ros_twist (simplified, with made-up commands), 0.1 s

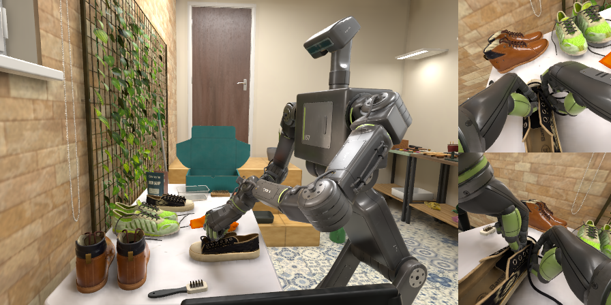R 424 -84 47, 34 50 -80, 93 -3 37, 0, tips 16 36 106, 19 50 108, 7 44 67, -10 42 60, -22 40 54. L 418 -53 57, -2 -28 -96, -100 6 0, 0, tips 14 -40 125, 17 -52 126, 6 -44 71, -10 -41 64, -21 -39 57. Base. Camera 643 811 467, -29 -95 -13, -96 29 2

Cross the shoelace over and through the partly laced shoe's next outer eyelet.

right_twist: {linear: {x: 0.000, y: 0.000, z: 0.000}, angular: {x: 0.00, y: 0.00, z: 0.00}}
right_gripper: {position: 0.005}
right_thumb: {thumb_x: 0.000, thumb_y: -0.020, thumb_z: 0.000}
right_index: {index_x: -0.007, index_y: 0.041, index_z: 0.000}
right_middle: {middle_x: 0.000, middle_y: 0.000, middle_z: 0.000}
right_ring: {ring_x: 0.000, ring_y: -0.003, ring_z: 0.011}
right_little: {little_x: 0.000, little_y: 0.000, little_z: 0.000}
left_twist: {linear: {x: 0.000, y: 0.000, z: 0.000}, angular: {x: 0.00, y: 0.00, z: 0.00}}
left_gripper: {position: 0.000}
left_thumb: {thumb_x: 0.000, thumb_y: 0.000, thumb_z: 0.000}
left_index: {index_x: 0.000, index_y: 0.000, index_z: 0.000}
left_middle: {middle_x: 0.000, middle_y: 0.000, middle_z: 0.000}
left_ring: {ring_x: 0.000, ring_y: 0.000, ring_z: 0.000}
left_little: {little_x: 0.000, little_y: -0.010, little_z: -0.017}
cmd_vel: {linear: {x: 0.000, y: 0.000}, angular: {z: 0.00}}
